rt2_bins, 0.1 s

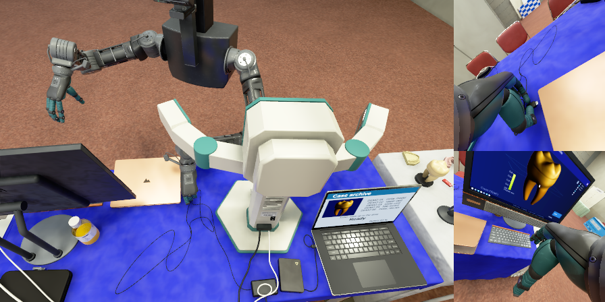R 552 -317 976, 0 0 -100, 100 0 0, 96, tips 15 -12 123, 21 106 124, 4 106 125, -13 107 122. L 622 194 707, 1 0 -100, -88 -48 -1, 2, tips 18 -33 106, 18 -57 109, 6 -45 63, -10 -43 56. Base. Camera 1053 489 1624, -61 -19 -77, -33 94 3

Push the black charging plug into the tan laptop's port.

0 128 128 128 128 128 128 0 128 128 128 128 128 128 128 128 128 128 128 128 128 128 127 128 128 128 255 128 128 128 128 128 128 128 128 128 128 128 128 128 128 128
